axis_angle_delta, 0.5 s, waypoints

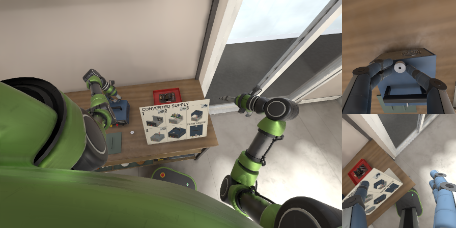R 522 -161 1239, 42 6 -91, -18 -97 -14, 126, tips 0 -75 146, 12 74 147, -12 74 147. L 475 589 972, -3 8 -100, 17 -98 -9, 27, tips 0 23 145, 12 -22 146, -12 -21 147. Base. Camera 94 23 1824, 43 15 -89, 33 -94 0

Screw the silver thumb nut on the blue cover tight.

right position: 0.0 0.0 0.0; index: 0.0 0.0 0.0; middle: 0.0 0.0 0.0
left position: 0.2 0.0 0.0; rotation: 0.00 -0.01 1.00 77.6; gripper: 2.7; thumb: 0.0 -0.1 0.0; index: 0.0 0.0 0.0; middle: 0.0 0.0 0.0
base: 0.0 0.0 0.0
